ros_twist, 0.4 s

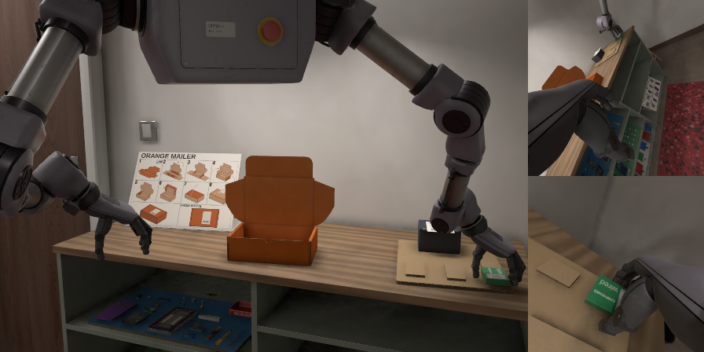R 10 -715 30, 11 -8 -99, -62 -78 -1, 69, tips 15 4 125, 24 88 125, 5 89 125, -14 88 122, -36 87 110. L 209 176 152, 17 -7 -98, -1 100 -8, 80, tips 14 0 124, 25 -94 126, 5 -94 125, -15 -94 122, -37 -91 108. Base. Camera -904 304 498, 91 -38 -17, -39 -92 -1

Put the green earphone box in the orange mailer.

right_twist: {linear: {x: 0.000, y: 0.000, z: -0.006}, angular: {x: 0.00, y: 0.00, z: 0.00}}
right_gripper: {position: 0.047}
right_thumb: {thumb_x: 0.000, thumb_y: 0.020, thumb_z: 0.000}
right_index: {index_x: -0.003, index_y: -0.017, index_z: 0.000}
right_middle: {middle_x: 0.000, middle_y: -0.016, middle_z: 0.000}
right_ring: {ring_x: 0.002, ring_y: -0.016, ring_z: 0.000}
right_little: {little_x: 0.002, little_y: -0.017, little_z: -0.001}
left_twist: {linear: {x: 0.000, y: 0.000, z: 0.000}, angular: {x: 0.00, y: 0.00, z: 0.00}}
left_gripper: {position: 0.080}
left_thumb: {thumb_x: 0.000, thumb_y: 0.000, thumb_z: 0.000}
left_index: {index_x: 0.000, index_y: 0.000, index_z: 0.000}
left_middle: {middle_x: 0.000, middle_y: 0.000, middle_z: 0.000}
left_ring: {ring_x: 0.000, ring_y: 0.000, ring_z: 0.000}
left_little: {little_x: 0.000, little_y: 0.000, little_z: 0.000}
cmd_vel: {linear: {x: 0.000, y: 0.000}, angular: {z: 0.000}}
